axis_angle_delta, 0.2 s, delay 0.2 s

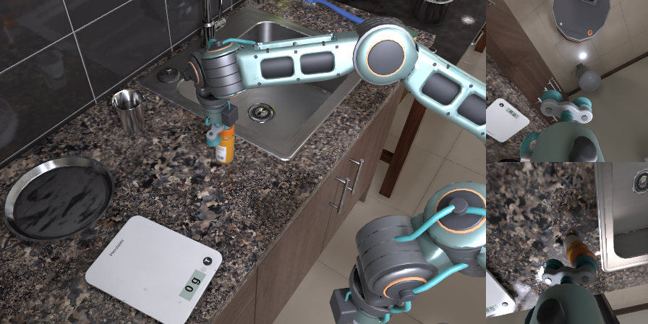R 625 -500 1007, -5 -4 -100, -67 -74 6, 0. L 488 -10 1099, 0 0 -100, 0 100 0, 40. Camera 682 198 1699, -10 -66 -75, -99 15 0

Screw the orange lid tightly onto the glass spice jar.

right position: 0.3 0.1 -0.3; gripper: 4.0
left position: 0.1 -0.1 -0.1
